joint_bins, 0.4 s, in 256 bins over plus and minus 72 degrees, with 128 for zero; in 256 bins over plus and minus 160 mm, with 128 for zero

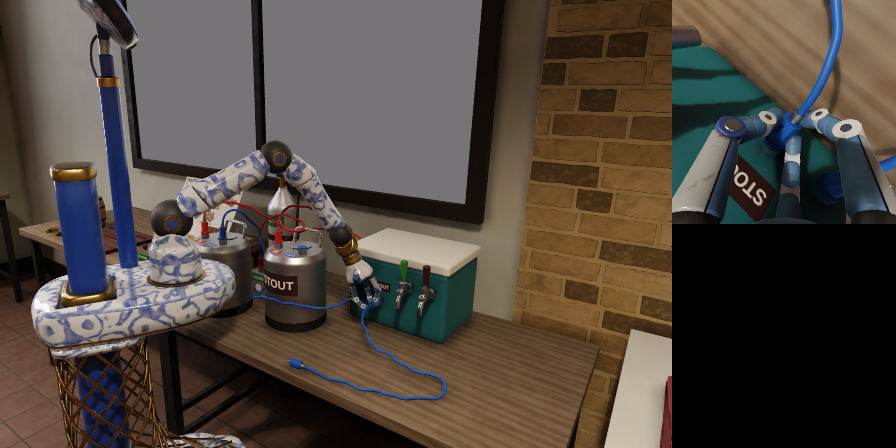R joints 4 55 1 92 122 -21 109, 645 -115 102, 33 -32 -89, -42 79 -44, 24, tips 0 -8 147, 12 19 148, -18 23 148. Torso joints 576. Base. Camera -66 -1329 752, 41 87 -26, 91 -43 1

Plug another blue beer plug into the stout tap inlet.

128 127 127 130 127 129 129 17 128 106 145 152 116 132 129 128 128 128 128 128 128
